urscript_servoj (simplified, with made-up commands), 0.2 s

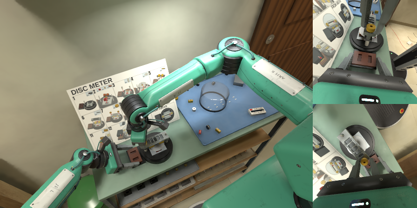R joints 96 -2 -98 91 -84 82 -145, 475 152 102, 0 0 -100, -85 53 0, 29. L joints 81 68 -105 111 -41 45 -86, 480 210 28, -7 -82 -57, -100 9 0, 72. Torso joints 599. Base. Camera 109 242 763, 59 -26 -76, -48 -87 -7
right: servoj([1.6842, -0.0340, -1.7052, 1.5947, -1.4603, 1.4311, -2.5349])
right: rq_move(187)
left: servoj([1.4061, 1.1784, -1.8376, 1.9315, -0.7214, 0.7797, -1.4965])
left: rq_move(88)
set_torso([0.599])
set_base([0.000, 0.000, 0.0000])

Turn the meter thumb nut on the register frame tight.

right: servoj([1.6837, -0.0346, -1.7048, 1.5938, -1.4603, 1.4324, -2.5502])
left: servoj([1.4055, 1.1790, -1.8379, 1.9333, -0.7215, 0.7727, -1.4931])
left: rq_move(112)
set_base([0.000, 0.000, -0.0002])
